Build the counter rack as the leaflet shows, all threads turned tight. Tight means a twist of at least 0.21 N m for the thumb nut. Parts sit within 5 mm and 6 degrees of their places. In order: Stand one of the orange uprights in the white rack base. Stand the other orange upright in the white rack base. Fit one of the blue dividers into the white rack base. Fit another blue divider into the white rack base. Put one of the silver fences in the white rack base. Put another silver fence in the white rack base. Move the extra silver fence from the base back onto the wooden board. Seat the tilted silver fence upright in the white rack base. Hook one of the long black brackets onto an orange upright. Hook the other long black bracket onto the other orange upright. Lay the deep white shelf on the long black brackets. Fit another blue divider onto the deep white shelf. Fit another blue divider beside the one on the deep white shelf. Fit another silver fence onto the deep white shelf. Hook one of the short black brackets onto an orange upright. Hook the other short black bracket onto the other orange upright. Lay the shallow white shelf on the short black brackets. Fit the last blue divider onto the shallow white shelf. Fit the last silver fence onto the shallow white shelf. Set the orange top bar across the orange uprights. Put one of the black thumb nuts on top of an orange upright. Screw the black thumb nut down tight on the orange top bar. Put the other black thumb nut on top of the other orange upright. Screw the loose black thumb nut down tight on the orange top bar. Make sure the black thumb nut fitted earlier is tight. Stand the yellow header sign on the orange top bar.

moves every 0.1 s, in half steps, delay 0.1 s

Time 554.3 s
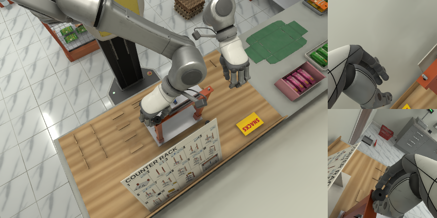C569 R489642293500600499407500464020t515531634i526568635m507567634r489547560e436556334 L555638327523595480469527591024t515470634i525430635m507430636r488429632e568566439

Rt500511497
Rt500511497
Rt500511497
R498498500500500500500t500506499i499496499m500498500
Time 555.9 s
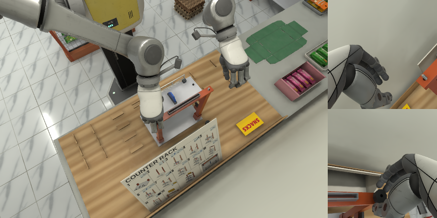C569 R489642294499600499503499400031t515527634i526574635m507574635r489545564e409548327 L555637327523595480469527591024t515470634i525430635m507430636r488429632e568566439

R494500499502392498500i500501500r500500504
R494498499500398498500r500500503e408552455
R496498500500410498500
R496498498502420498500
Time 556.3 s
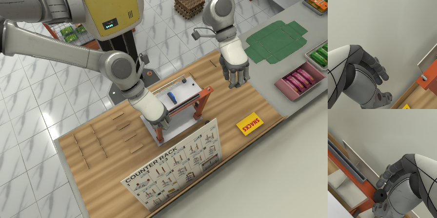C569 R489642294499600499578500437032t515527634i526575635m507574635r489544571e388555318 L555637327523595480469527591024t515470634i525430635m507430636r488429632e568566439

R500498498502426498500e485518488
R500496498500430498500e482552468
R500500500500430500500e478592447
R498500500500424500500e485622436
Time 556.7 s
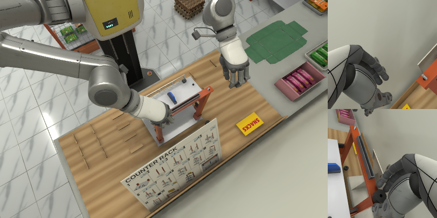C569 R489642294500600499598500480032t515527634i526575635m507574635r489544571e382561315 L555637327523595480469527591024t515470634i525430635m507430636r488429632e568566439

R496500500500412500500e509626441
R494498499502402500500
R498498504502394502500
R499498506502390502500e601562481
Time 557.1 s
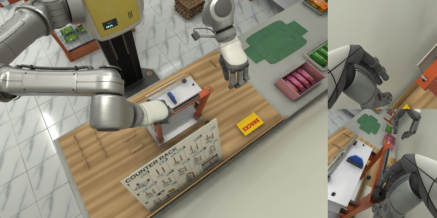C569 R488642293501600499587499550032t515527634i526575635m507574635r489544571e382583303 L554637327523595480469527591024t515470634i525430635m507430636r488429632e568566439

R502500504500390502500
R500500504500390504500e628538505
R498502504500392504500e633518517
R498500504500398504500
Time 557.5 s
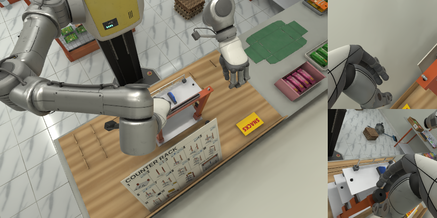C569 R489642293502600500525500597032t515527634i526575635m507574635r489544571e402594301 L555638327523595480469527591024t515470634i525430635m507430636r488429632e568566439

R500498504498418504500e600506525
R498498504498438504500
R496498502497456506500e558492523
R496498500499470506500e547478526
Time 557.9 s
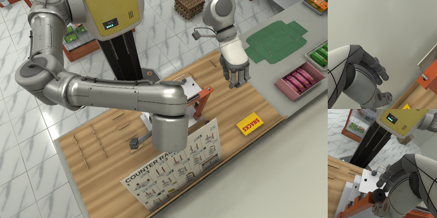C569 R489642294502600501470500595032t515527634i526575635m507574635r489544571e420595305 L555637327523595480469527591024t515470634i525430635m507430636r488429632e568566439

hold
R496498502498496502500
hold
hold
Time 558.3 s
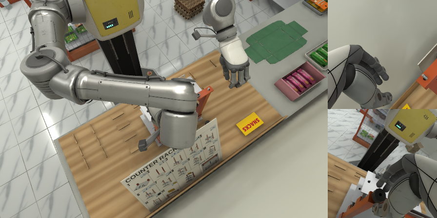C569 R489642294500600500461500592032t515527634i526575635m507574635r489544571e425591308 L555638327523595480469527591024t515470634i525430635m507430636r488429632e568566439

hold
hold
Rt501503500i500497500m500496500
Rt501504500i500496500
R498498504500502500500m500496500
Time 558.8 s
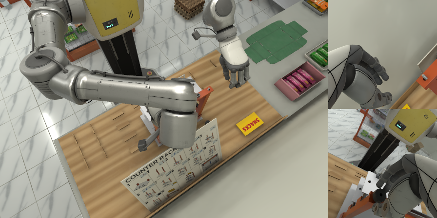C569 R489642293500600500461500592029t515528634i526574635m507573635r489544571e425591308 L555638327523595480469527591024t515470634i525430635m507430636r488429632e568566439

Rt501503500i499496500m500496500
Rt500503500i500496500m500496500
R496498502500502498500t500498500i500496500m500498500
R496500502500506500500t500501500i500501500m500499500
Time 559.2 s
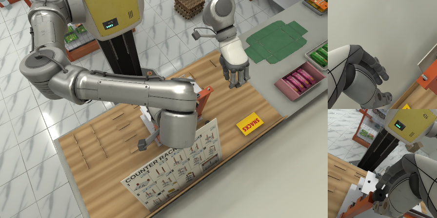C569 R489642294500600500462500593023t515530634i526569635m507569636r489544571e425591308 L555637327523595480469527591024t515470634i525430635m507430636r488429632e568566439

R496500502500520500500t500506499i499499500m500497499r500500499
R498500502500540500500t501511498i499496499m500495498r500500497
R496498502500566498500t501513496i499494498m500494497e449492484
R496498502500588498500t501511497r500500497
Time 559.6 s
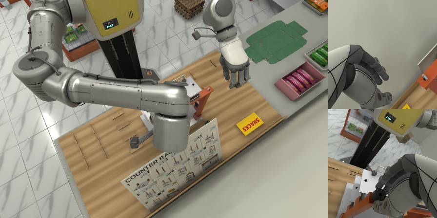C569 R489642294499600500483500598021t515532634i526569635m507568635r489544569e421591306 L555638327523595480469527591024t515470634i525430635m507430636r488429632e568566439

R496498502500600498500t501512497i499493498m500494498r500500497e405478483
R496496502500602498500t501512497r500500497
R496496502500602498500t501512497r500500497e402466497
R496498502500602498500t501512497r500501497
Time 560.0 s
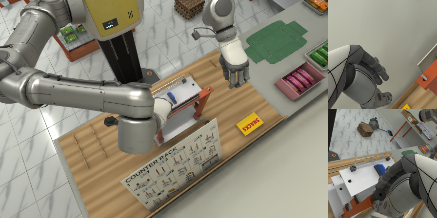C569 R489642293499600500552501586020t516532634i526568635m507567635r489544565e402586303 L555637327523595480469527591024t515470634i525430635m507430636r488429632e568566439

R498498502500602498500t501512497r500501497e419440521
R498496504500602496500t500512497r500501497
R498498504498598496500t501512497r500501498e467404547
R500498504498594498500t501513497
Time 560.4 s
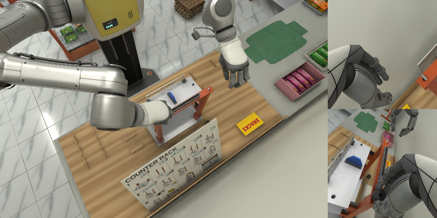C569 R489642293499600500593501536020t515532634i526568635m507567635r489545562e385573307 L554637327523595480469527591024t515470634i525430635m507430636r488429632e568566439

R500496504498570498500t501513497r500502499
R499496506498544498500t501513497m499495499
R500498504498530500500t501513497e548436554
R500498502498526500500t500513496
